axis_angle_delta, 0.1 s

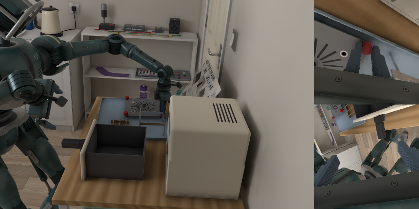R 409 -171 1079, -14 70 -70, 27 -65 -71, 110. L 522 450 819, 0 0 -100, 63 -77 0, 20. Base. Camera 1090 -911 1587, -36 82 -44, 90 43 5

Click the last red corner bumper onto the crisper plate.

right position: 0.0 0.0 0.0
left position: 0.0 0.0 0.5; rotation: -0.43 -0.88 0.20 0.1; gripper: 0.0
base: 0.0 0.0 0.0
